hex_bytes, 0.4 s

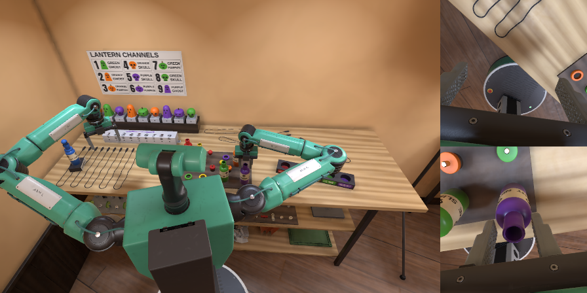R 111 877 862, 0 100 -1, 100 0 -9, 43. L -564 707 868, 0 100 0, 87 0 50, 110. Base. Camera 1010, -2 65 76, 100 2 0

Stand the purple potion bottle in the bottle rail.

8008008408008008009AF800800800800800800000800800800
